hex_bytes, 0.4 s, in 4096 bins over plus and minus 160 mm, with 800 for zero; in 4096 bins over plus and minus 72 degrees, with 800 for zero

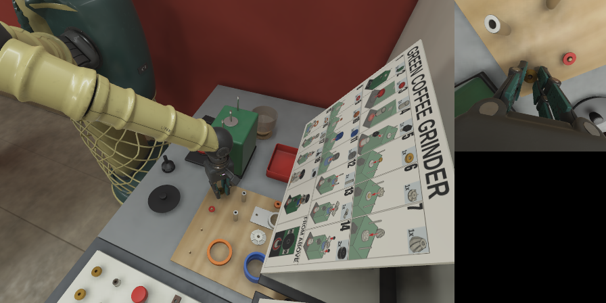R -36 698 449, 0 100 0, -91 0 -41, 23. Camera 1491, -1 75 66, 100 2 0

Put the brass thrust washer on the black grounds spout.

7E87EF6148027FF81AE2F
